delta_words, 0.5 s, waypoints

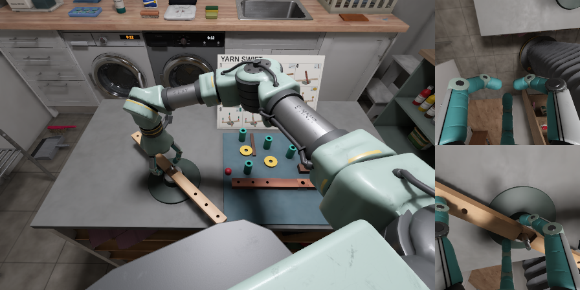R -173 566 397, 3 100 -1, 70 -3 -72, 99, tips 0 -105 133, 30 15 148, -30 15 148. L -433 333 121, 0 100 0, 91 0 42, 22, tips 0 19 133, 17 -10 133, -16 -10 133. Base. Head -24 50. Camera 627, 0 77 64, 100 0 0

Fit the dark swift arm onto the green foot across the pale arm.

R right 3 up 30 away 1 close 2t500500500i498501499m503501499 L right 0 tipaway 0 open 1t500501500i500500500m500499500 B499500500
